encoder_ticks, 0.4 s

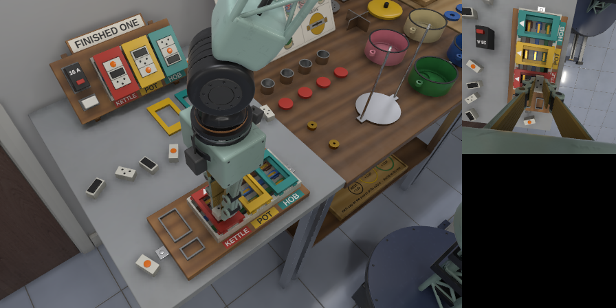R joints 36 42 112 -1 27 -35, 604 -420 90, -1 0 -100, 0 100 0, 21. Torso joints 146. Base. Camera 829 -112 747, -38 -48 -79, -80 61 1
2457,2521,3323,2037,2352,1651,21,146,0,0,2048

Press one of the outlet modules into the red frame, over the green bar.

2460,2522,3327,2049,2343,1637,0,146,0,0,2048
